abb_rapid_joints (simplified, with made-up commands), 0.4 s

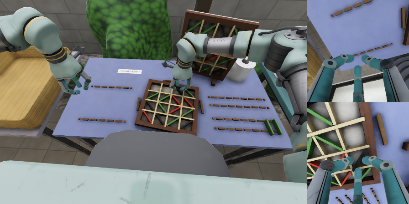R joints 91 20 -111 83 -109 82 -88, 540 -94 60, -2 1 -100, 59 -80 -2, 24, tips 0 -20 147, 17 10 147, -17 10 147. L joints 100 65 -100 119 -120 105 -57, 414 328 176, 0 0 -100, 21 -98 0, 21, tips 0 18 147, 17 -9 147, -16 -9 147. Torso joints 376. Base. Camera 96 6 597, 54 4 -84, 7 -100 0
T_ROB_R: MoveAbsJ [90.7,20.1,-111.0,83.4,-109.2,82.0,-87.7], v10, fine, tool0;
T_ROB_R: g_MoveTo 24.1;
T_ROB_R: Set_thumb [0.0,-20.1,146.6];
T_ROB_R: Set_index [17.4,10.1,146.8];
T_ROB_R: Set_middle [-17.0,10.4,146.5];
T_ROB_L: MoveAbsJ [99.9,64.6,-99.9,119.0,-119.9,105.2,-57.2], v10, fine, tool0;
T_ROB_L: g_MoveTo 20.9;
T_ROB_L: Set_thumb [0.0,18.1,147.0];
T_ROB_L: Set_index [16.7,-9.2,147.2];
T_ROB_L: Set_middle [-15.8,-9.1,146.5];
Set_torso [376.4];
Set_base [0.0,0.0,0.0];

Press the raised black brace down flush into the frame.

T_ROB_R: MoveAbsJ [88.5,19.2,-111.3,82.0,-110.0,80.4,-87.0], v40, fine, tool0;
T_ROB_R: Set_thumb [0.0,-19.9,146.6];
T_ROB_R: Set_index [17.3,10.6,146.0];
T_ROB_R: Set_middle [-16.8,10.4,146.6];
T_ROB_L: MoveAbsJ [99.8,64.5,-100.0,118.7,-119.9,105.2,-57.3], v10, fine, tool0;
T_ROB_L: g_MoveTo 20.5;
T_ROB_L: Set_index [16.3,-9.1,147.0];
T_ROB_L: Set_middle [-16.1,-9.1,146.6];
